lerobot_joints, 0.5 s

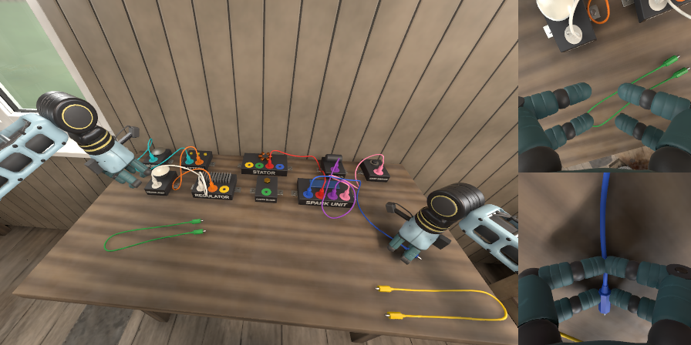R joints 24 69 -31 107 70 -89 72, 431 -370 -10, 3 2 -100, 69 -72 1, 0, tips 19 -5 107, 19 6 107, -19 11 106, -19 -11 106. L joints 59 71 -44 102 83 -98 95, 484 377 147, 17 -6 -98, -35 -94 0, 22, tips 19 19 109, 19 -19 109, -19 -19 109, -19 19 109. Torso joints 641. Base. Camera 135 8 528, 73 6 -68, 8 -100 0
{"right_j1.pos": 24.2, "right_j2.pos": 68.6, "right_j3.pos": -30.8, "right_j4.pos": 106.5, "right_j5.pos": 70.2, "right_j6.pos": -88.7, "right_j7.pos": 72.5, "right_grip.pos": 0, "right_thumb_x.pos": 18.6, "right_thumb_y.pos": -4.7, "right_thumb_z.pos": 106.7, "right_index_x.pos": 18.6, "right_index_y.pos": 5.6, "right_index_z.pos": 106.9, "right_middle_x.pos": -18.6, "right_middle_y.pos": 11.2, "right_middle_z.pos": 106.0, "right_ring_x.pos": -18.6, "right_ring_y.pos": -10.9, "right_ring_z.pos": 105.8, "left_j1.pos": 59.1, "left_j2.pos": 71.1, "left_j3.pos": -43.6, "left_j4.pos": 101.6, "left_j5.pos": 82.6, "left_j6.pos": -98.1, "left_j7.pos": 94.8, "left_grip.pos": 20, "left_thumb_x.pos": 18.6, "left_thumb_y.pos": 19.2, "left_thumb_z.pos": 109.0, "left_index_x.pos": 18.6, "left_index_y.pos": -19.4, "left_index_z.pos": 109.0, "left_middle_x.pos": -18.6, "left_middle_y.pos": -19.1, "left_middle_z.pos": 109.2, "left_ring_x.pos": -18.6, "left_ring_y.pos": 18.9, "left_ring_z.pos": 109.3, "t1.pos": 641.3, "forward.pos": 0.0, "left.pos": 0.0, "turn_left.pos": 0.0}

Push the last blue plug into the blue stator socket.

{"right_j1.pos": 25.6, "right_j2.pos": 70.0, "right_j3.pos": -29.2, "right_j4.pos": 108.6, "right_j5.pos": 72.2, "right_j6.pos": -91.3, "right_j7.pos": 73.7, "right_grip.pos": 0, "right_thumb_x.pos": 18.6, "right_thumb_y.pos": 8.7, "right_thumb_z.pos": 94.0, "right_index_x.pos": 18.6, "right_index_y.pos": -14.0, "right_index_z.pos": 84.5, "right_middle_x.pos": -18.6, "right_middle_y.pos": -9.7, "right_middle_z.pos": 86.0, "right_ring_x.pos": -18.6, "right_ring_y.pos": 9.0, "right_ring_z.pos": 86.8, "left_j1.pos": 59.1, "left_j2.pos": 71.3, "left_j3.pos": -43.5, "left_j4.pos": 101.8, "left_j5.pos": 82.8, "left_j6.pos": -98.0, "left_j7.pos": 94.8, "left_grip.pos": 20, "left_thumb_x.pos": 18.6, "left_thumb_y.pos": 19.6, "left_thumb_z.pos": 109.2, "left_index_x.pos": 18.6, "left_index_y.pos": -20.0, "left_index_z.pos": 109.1, "left_middle_x.pos": -18.6, "left_middle_y.pos": -19.4, "left_middle_z.pos": 109.2, "left_ring_x.pos": -18.6, "left_ring_y.pos": 18.8, "left_ring_z.pos": 109.4, "t1.pos": 641.2, "forward.pos": 0.0, "left.pos": 0.0, "turn_left.pos": 0.0}
